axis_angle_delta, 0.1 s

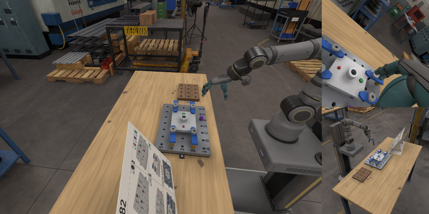R 436 15 230, 0 0 -100, 96 -29 0, 81, tips 13 -10 103, 20 90 104, 5 90 106. Base. Camera 597 641 633, 11 -78 -61, -99 -13 -1

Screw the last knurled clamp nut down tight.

position: -0.6 0.7 -0.2; rotation: 0.02 0.02 1.00 5.9; thumb: 0.0 0.0 0.0; index: 0.0 0.0 0.0; middle: 0.0 0.0 0.0
base: 0.0 0.0 0.0
